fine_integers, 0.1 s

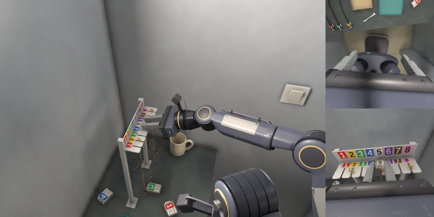R 746 -363 1176, 92 19 -34, 20 -98 0, 22. L 376 -29 1282, 0 0 -100, 0 -100 0, 110. Camera 393 193 1859, 33 -65 -68, -89 -45 -1
74553,-36333,117616,-24709,-2465,-17330,2186,37634,-2888,128151,-31400,-2,21,11000

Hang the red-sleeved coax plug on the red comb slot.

74599,-36274,117682,-24704,-2462,-17338,0,37646,-2873,128145,-31410,-3,9,11000
